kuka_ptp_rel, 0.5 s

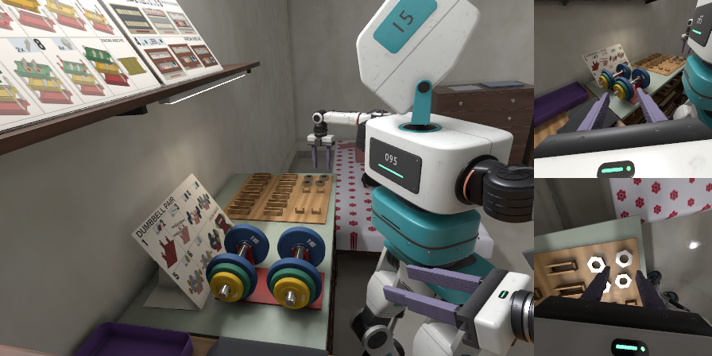R joints 98 135 -94 81 84 -92 -95, 9 -724 91, 0 1 -100, -66 75 1, 60. L joints 79 116 -85 123 -15 60 -88, 325 285 285, 36 -88 -30, -93 -38 0, 64. Torso joints 353. Base. Camera 638 640 695, -22 -89 -40, -96 28 -10

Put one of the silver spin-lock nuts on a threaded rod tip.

R: PTP_REL {A1 1.04, A2 -0.20, A3 -2.04, A4 -4.36, A5 -0.21, A6 2.18, A7 -3.60}
